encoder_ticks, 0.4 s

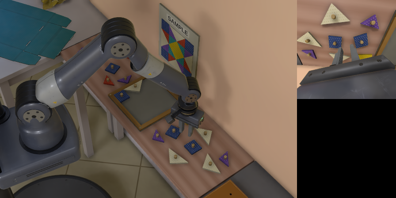R joints 17 56 79 0 45 -49, 541 -149 57, 0 0 -100, -54 84 -1, 24. Torso joints 532. Base. Camera -40 -1082 1496, 28 59 -76, 90 -43 -1
2244,2679,2948,2045,2560,1485,24,532,0,0,2048

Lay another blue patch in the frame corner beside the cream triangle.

2291,2714,2889,2043,2585,1302,24,532,0,0,2048
